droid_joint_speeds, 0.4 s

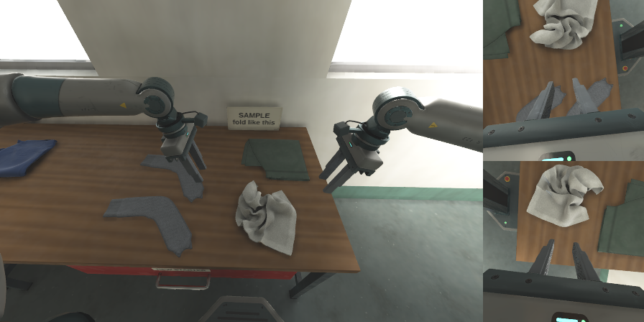R joints 89 60 -85 127 -83 83 -22, 478 -247 996, 0 21 -98, 100 -3 -1, 42. L joints 101 45 -100 123 -82 72 -16, 503 149 998, -1 -21 -98, -100 2 0, 42. Torso joints 714. Base. Head 2 46. Camera 135 3 1440, 69 2 -72, 4 -100 0

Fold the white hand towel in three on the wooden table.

[-0.03, -0.03, -0.05, 0.13, -0.09, 0.03, 0.75, 0.67, -0.05, -0.38, 0.05, -0.25, 0.03, 0.06, -0.23, 0.67, 0.000, 0.000, 0.000, 0.000, 0.00, 0.00]
